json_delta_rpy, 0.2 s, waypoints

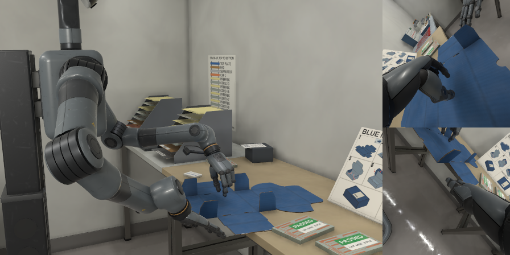R 338 -232 786, -5 -2 -100, 91 41 -5, 28, tips 59 103 74, 33 142 96, 6 153 101, -22 144 97. L 552 39 848, 14 0 -99, -21 98 -3, 21, tips 17 -20 124, 26 -72 125, 6 -44 75, -13 -40 67. Base. Camera -3 -1288 1344, 31 93 -18, 95 -32 -2

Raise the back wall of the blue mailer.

{"right": {"position": {"x": 8.9, "y": 1.3, "z": -24.0}, "rotation": {"roll": -0.2, "pitch": -0.1, "yaw": -0.5}, "thumb": {"thumb_x": -1.1, "thumb_y": 0.6, "thumb_z": 0.1}, "index": {"index_x": 0.0, "index_y": 0.7, "index_z": 0.3}, "middle": {"middle_x": 0.0, "middle_y": 0.1, "middle_z": -0.5}, "ring": {"ring_x": -0.1, "ring_y": -0.8, "ring_z": 0.5}}, "left": {"position": {"x": -0.5, "y": -1.0, "z": -18.7}, "rotation": {"roll": 0.0, "pitch": 0.1, "yaw": 0.1}, "thumb": {"thumb_x": 0.1, "thumb_y": 0.1, "thumb_z": 0.0}, "index": {"index_x": 0.1, "index_y": -0.3, "index_z": 0.0}, "middle": {"middle_x": 0.0, "middle_y": -0.2, "middle_z": 0.4}, "ring": {"ring_x": 0.0, "ring_y": 0.0, "ring_z": 0.3}}, "base": {"forward": -0.1, "left": 0.0, "turn_left": 0.0}}
